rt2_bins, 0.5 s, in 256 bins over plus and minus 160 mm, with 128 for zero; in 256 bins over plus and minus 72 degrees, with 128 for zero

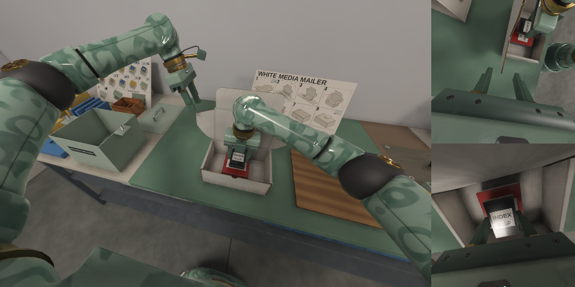R 500 22 943, 0 1 -100, 0 -100 -1, 55. L 579 209 1097, -1 -34 -94, -100 -1 1, 45. Base. Head 14 46. Camera 148 20 1368, 68 17 -72, 25 -97 0

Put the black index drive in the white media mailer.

0 128 128 105 128 128 128 154 128 128 128 128 128 128 151 128 128 128 128 128
